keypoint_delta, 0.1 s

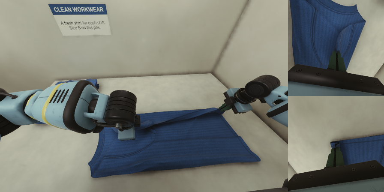R 427 432 359, -3 96 28, 9 29 -95, 3. L -61 391 220, -3 96 29, -10 -29 95, 3. Base. Head -6 43. Camera 486, 0 68 73, 100 0 0

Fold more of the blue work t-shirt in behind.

R500508488500492518500497511 L502516481498494517499499509 B500500500 E501500
